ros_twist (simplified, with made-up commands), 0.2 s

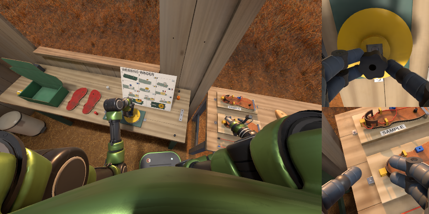R 320 -480 992, 65 -41 -65, -53 -85 0, 34, tips 0 -26 145, 12 25 146, -12 25 146. L 456 195 902, -1 0 -100, 89 -45 0, 24, tips 0 19 145, 12 -22 147, -12 -22 146. Base. Head -4 62. Camera 96 -4 1636, 47 -3 -88, -7 -100 0

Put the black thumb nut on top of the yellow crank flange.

right_twist: {linear: {x: 0.000, y: 0.000, z: 0.000}, angular: {x: 0.00, y: 0.00, z: 0.00}}
right_gripper: {position: 0.034}
right_thumb: {thumb_x: 0.000, thumb_y: 0.000, thumb_z: 0.000}
right_index: {index_x: 0.000, index_y: 0.000, index_z: 0.000}
right_middle: {middle_x: 0.000, middle_y: 0.000, middle_z: 0.000}
left_twist: {linear: {x: 0.003, y: 0.002, z: -0.001}, angular: {x: 0.00, y: 0.00, z: 0.00}}
left_gripper: {position: 0.009}
left_thumb: {thumb_x: 0.000, thumb_y: 0.000, thumb_z: 0.000}
left_index: {index_x: 0.000, index_y: 0.000, index_z: 0.000}
left_middle: {middle_x: 0.000, middle_y: 0.000, middle_z: 0.000}
cmd_vel: {linear: {x: 0.000, y: 0.000}, angular: {z: 0.00}}
head: {pan: 0.00, tilt: 0.00}
